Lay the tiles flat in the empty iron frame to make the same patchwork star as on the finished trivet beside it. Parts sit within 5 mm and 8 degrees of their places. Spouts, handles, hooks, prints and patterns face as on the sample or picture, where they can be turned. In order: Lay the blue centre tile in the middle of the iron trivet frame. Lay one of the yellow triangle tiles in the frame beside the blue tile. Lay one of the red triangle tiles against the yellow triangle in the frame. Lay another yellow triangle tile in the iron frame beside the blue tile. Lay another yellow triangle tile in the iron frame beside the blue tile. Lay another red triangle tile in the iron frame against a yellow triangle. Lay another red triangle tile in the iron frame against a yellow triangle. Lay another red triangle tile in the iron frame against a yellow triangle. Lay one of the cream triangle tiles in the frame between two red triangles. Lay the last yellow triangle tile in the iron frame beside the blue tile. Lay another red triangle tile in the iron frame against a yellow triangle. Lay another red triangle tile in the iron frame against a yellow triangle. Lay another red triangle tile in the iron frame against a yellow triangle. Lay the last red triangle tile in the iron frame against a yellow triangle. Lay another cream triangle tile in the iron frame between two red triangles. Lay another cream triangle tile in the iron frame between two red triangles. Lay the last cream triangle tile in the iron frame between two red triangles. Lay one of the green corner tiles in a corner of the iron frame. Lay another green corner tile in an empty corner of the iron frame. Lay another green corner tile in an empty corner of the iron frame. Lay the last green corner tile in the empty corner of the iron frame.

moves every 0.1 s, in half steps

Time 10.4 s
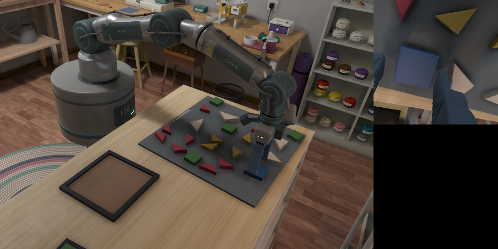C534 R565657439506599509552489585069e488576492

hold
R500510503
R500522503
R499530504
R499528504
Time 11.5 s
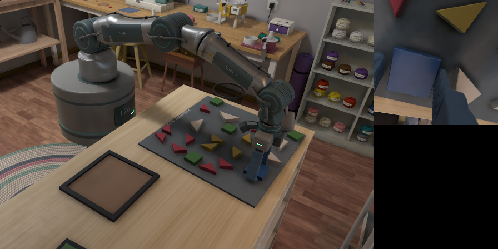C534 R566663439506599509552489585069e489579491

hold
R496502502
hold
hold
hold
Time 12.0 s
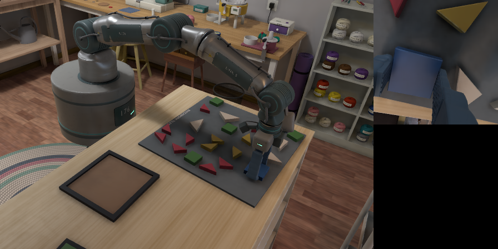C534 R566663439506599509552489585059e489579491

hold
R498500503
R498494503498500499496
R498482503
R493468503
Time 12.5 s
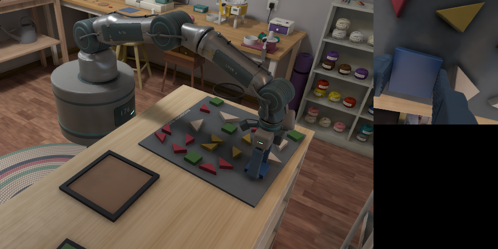C534 R566661439506599508552490585059e489577492

R484464501
R464464496500496500500
R433468494502490501500
R399474489502484501500
R371482484500478500500
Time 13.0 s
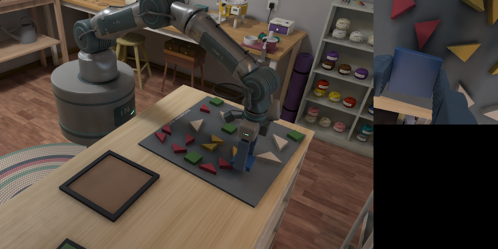C534 R550653436506599509545489589059e481562492

R358488482500474500500
R354496481500470503500
R354500481500470503500
R354502481500470503500
R354500481500472503500
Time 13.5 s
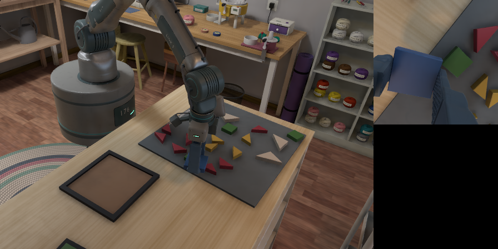C534 R512652431504599510520490597059e461542491

R354502481500472503500
R354504481502470501500
R354506481502470501500
R354510481500470503500
R356516480499472502500
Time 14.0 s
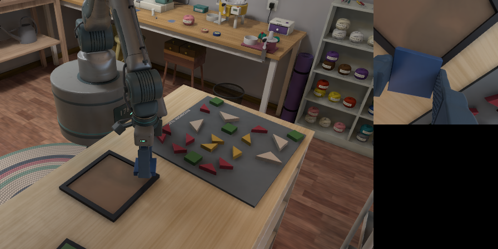C534 R474653425501599511493490599059e443534489

R368520484499472502500
R387518485499474502500
R418514490500480503500
R453508493500488503500
R480504498499494502500
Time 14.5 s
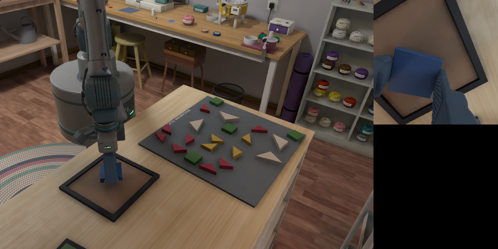C534 R451657421499599511476489597059e432533486

hold
hold
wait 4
R502500501
hold
hold
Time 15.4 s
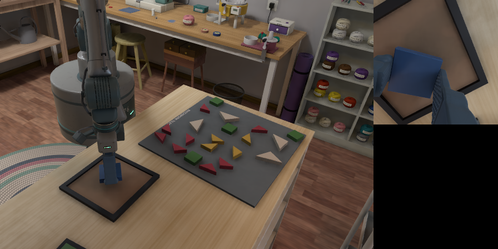C534 R451657421498599510476490597059e432533486

hold
R498512503
R499522502
R499530502
R499532502
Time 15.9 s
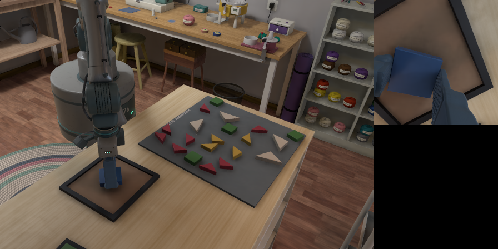C534 R451662421498599510476490597059e432534484

R498526503
R499514502
hold
hold
R500504503500500500510
R500504503500500500503
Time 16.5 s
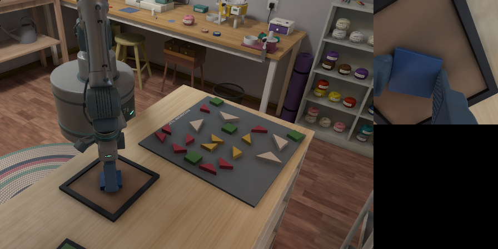C534 R451664421498600509476490597059e433536483

R500494503
R499480502
R502464504
R507458507
R529460518500500500472
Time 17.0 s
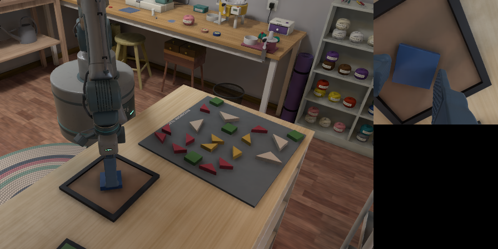C534 R452658422498600510476490597062e432533486

R557464531502502501500
R588470546506502502500
R611480555509504501500
R623490562509504501500
R628498565509506501500
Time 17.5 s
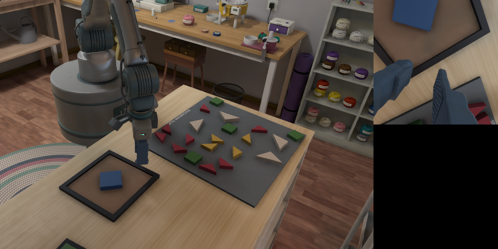C534 R472651431497599514478486597034e443531492

R630500566510506500500
R628506565510506500500
R628510565510506500500
R628514565510506500500
R619516561511504498500
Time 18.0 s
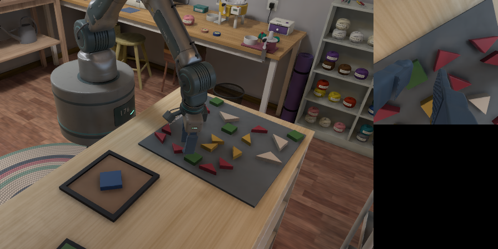C534 R510652450496597523484477596034e460537496

R600516552511504498500
R572512537508504499500
R541508522
R516504509501502498500
R504502505501502498500
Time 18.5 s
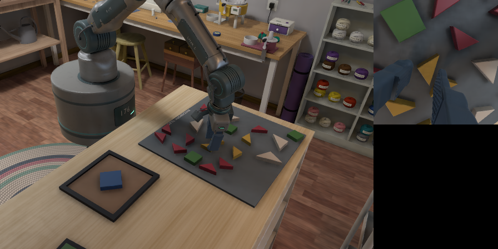C534 R527655459496596529486471595034e470544497

hold
hold
hold
hold
R497502500
R496502499
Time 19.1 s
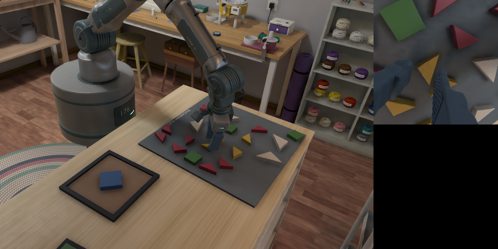C534 R527655459497596529487471595034e470544497

hold
hold
hold
R498512506
R499524509
R499530512
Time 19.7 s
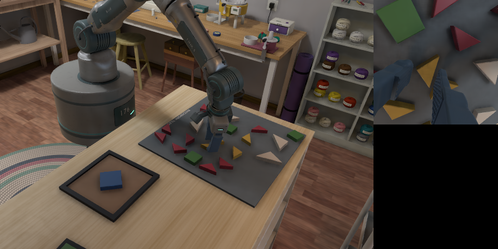C534 R526657459497596529487471595034e470545496

R499526509
R498518506
R499512502
hold
hold
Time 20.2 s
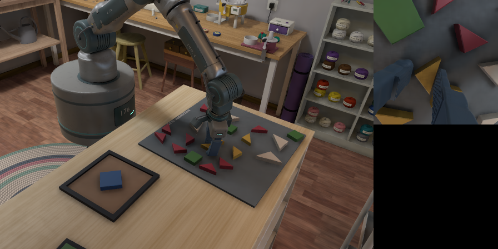C534 R527662460497596529487471595034e471546496

hold
R498502503500500500490
hold
hold
hold
R497498500
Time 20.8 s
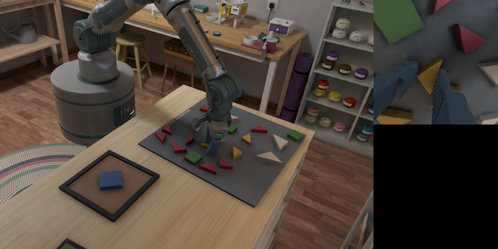C534 R526662460497596529487471595028e471546496

R497490500500500500496
R497480500
R494472498
R486468492
R464470474
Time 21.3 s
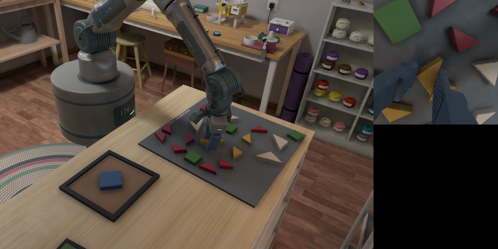C534 R525656459497596529487471595027e469543497

R442476458503498500500
R417484440504496501500
R403490430506496502500
R394496424506496502500
R394500421506494502500
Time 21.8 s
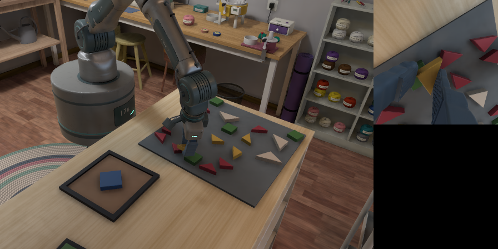C534 R504652443496594533484467593027e458543488

R396500422506494502500
R396502425505496504500
R396504425503496502500
R396506425503494502500
R394508424505494504500
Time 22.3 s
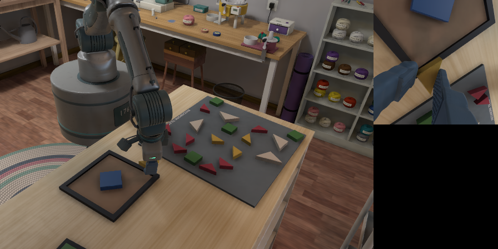C534 R477652422494593537480462590027e446549476

R399510428505496504500
R412510437504496501500
R427508450503496502500
R453506469
R478504486502498501500
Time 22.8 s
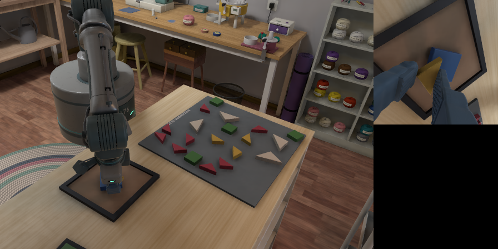C534 R456655406491591541478458588027e437561465

R492502497
hold
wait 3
R500500503
R502500504
hold
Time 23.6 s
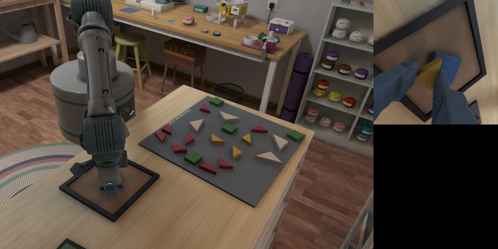C534 R455655406491591542477457588027e437562465

R499500504
hold
hold
R498508503502500501500
R498518503506500502500
R500528503
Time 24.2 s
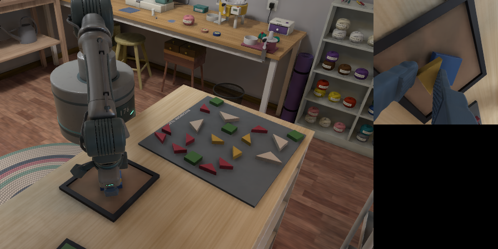C534 R455656406490590543478456587027e437564464

R500530503
R499522504
R498514503
R498508503
hold
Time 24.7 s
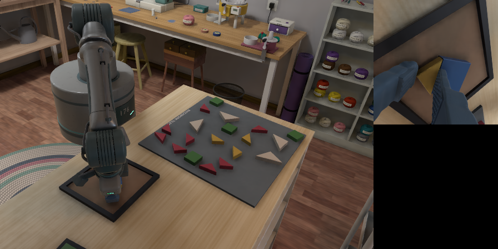C534 R455662406490589544478455586027e438567462

R499502504
hold
hold
R499500504500500500510
R499500504500500500503
R499494504
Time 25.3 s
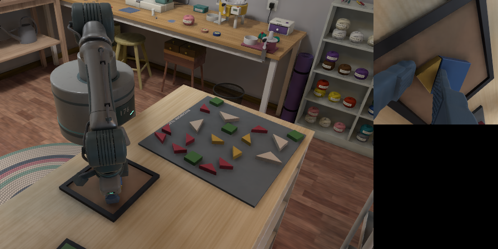C534 R455662406490589544478455587031e438567462

R498482503
R501472506
R506466509500502500500
R523468526500512500503
R544470549498528499500
